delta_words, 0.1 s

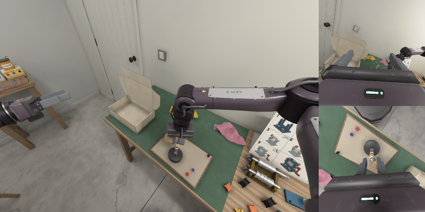R 93 547 323, 0 100 0, -100 0 6, 28. L -339 268 343, 70 7 71, 68 -37 -63, 110. Base. Camera 1538, 0 69 73, 100 0 0

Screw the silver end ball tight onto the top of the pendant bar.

R right 1 up 22 near 3 tipaway 1 ccw 1 L right 0 tipaway 0
